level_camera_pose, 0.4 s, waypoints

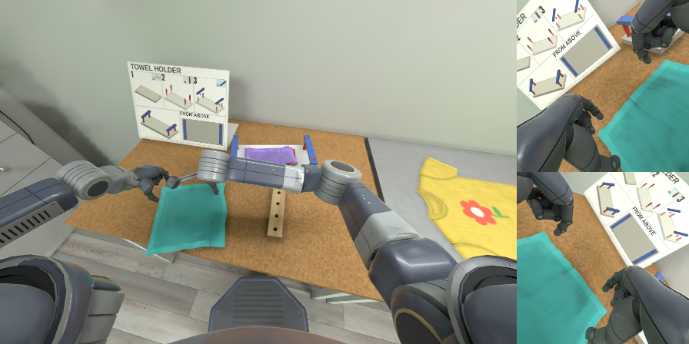R -162 509 350, 0 100 0, -42 0 91, 42, tips 15 8 124, 15 86 125, 7 43 74, -9 40 66, -21 39 59. L -336 509 325, 0 100 0, -16 0 -99, 43, tips 15 -7 124, 15 -86 125, 7 -44 74, -10 -40 66, -21 -39 59. Base. Head 0 52. Camera 1373, 0 79 62, 100 0 0
R459627337500600500458500591042t500500500i500500500m500500500r500500500l500500500 L416627331500600500484500401043t500500500i500500500m500500500r500500500l500500500 B500500500 E500500

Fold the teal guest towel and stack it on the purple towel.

R460639336501600498461502592042 L416639331500600498483498402044
